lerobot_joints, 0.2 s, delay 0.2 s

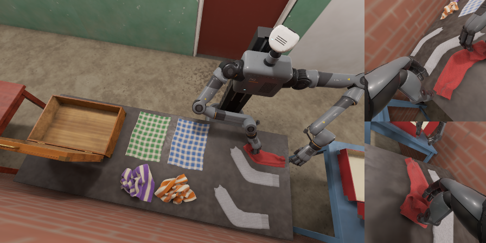R joints 40 38 -76 121 16 -63 53, 429 75 806, 3 4 -100, 73 68 5, 45, tips 16 16 123, 26 77 125, 6 78 125, -15 77 121. L joints 9 107 -30 132 76 -28 20, 482 309 901, 0 0 -100, -87 48 0, 40, tips 17 -18 123, 26 -75 124, 6 -75 124, -15 -75 121. Torso joints 615. Base. Camera 830 -405 1999, -39 -4 -92, -16 99 3
{"right_j1.pos": 40.4, "right_j2.pos": 37.5, "right_j3.pos": -75.6, "right_j4.pos": 121.3, "right_j5.pos": 16.3, "right_j6.pos": -62.6, "right_j7.pos": 53.3, "right_grip.pos": 47, "right_thumb_x.pos": 15.7, "right_thumb_y.pos": 15.8, "right_thumb_z.pos": 123.4, "right_index_x.pos": 26.3, "right_index_y.pos": 77.2, "right_index_z.pos": 124.9, "right_middle_x.pos": 5.6, "right_middle_y.pos": 77.7, "right_middle_z.pos": 125.0, "right_ring_x.pos": -15.3, "right_ring_y.pos": 76.9, "right_ring_z.pos": 121.0, "left_j1.pos": 9.1, "left_j2.pos": 107.3, "left_j3.pos": -29.6, "left_j4.pos": 132.3, "left_j5.pos": 76.3, "left_j6.pos": -27.6, "left_j7.pos": 20.1, "left_grip.pos": 41, "left_thumb_x.pos": 17.2, "left_thumb_y.pos": -18.5, "left_thumb_z.pos": 123.3, "left_index_x.pos": 26.1, "left_index_y.pos": -74.8, "left_index_z.pos": 124.4, "left_middle_x.pos": 5.6, "left_middle_y.pos": -74.7, "left_middle_z.pos": 124.2, "left_ring_x.pos": -15.1, "left_ring_y.pos": -75.3, "left_ring_z.pos": 120.9, "t1.pos": 615.5, "forward.pos": 0.0, "left.pos": 0.0, "turn_left.pos": 0.0}

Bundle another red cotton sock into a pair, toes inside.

{"right_j1.pos": 40.2, "right_j2.pos": 37.1, "right_j3.pos": -75.9, "right_j4.pos": 120.4, "right_j5.pos": 16.0, "right_j6.pos": -62.2, "right_j7.pos": 53.2, "right_grip.pos": 46, "right_thumb_x.pos": 16.7, "right_thumb_y.pos": 16.7, "right_thumb_z.pos": 123.8, "right_index_x.pos": 25.8, "right_index_y.pos": 77.4, "right_index_z.pos": 124.9, "right_middle_x.pos": 5.6, "right_middle_y.pos": 77.3, "right_middle_z.pos": 125.2, "right_ring_x.pos": -15.2, "right_ring_y.pos": 77.0, "right_ring_z.pos": 121.0, "left_j1.pos": 9.1, "left_j2.pos": 107.3, "left_j3.pos": -29.6, "left_j4.pos": 132.3, "left_j5.pos": 76.3, "left_j6.pos": -27.6, "left_j7.pos": 20.0, "left_grip.pos": 41, "left_thumb_x.pos": 17.3, "left_thumb_y.pos": -18.3, "left_thumb_z.pos": 123.3, "left_index_x.pos": 26.5, "left_index_y.pos": -74.9, "left_index_z.pos": 124.4, "left_middle_x.pos": 5.6, "left_middle_y.pos": -74.7, "left_middle_z.pos": 124.2, "left_ring_x.pos": -15.1, "left_ring_y.pos": -75.4, "left_ring_z.pos": 120.8, "t1.pos": 615.5, "forward.pos": -0.2, "left.pos": 0.0, "turn_left.pos": 0.0}
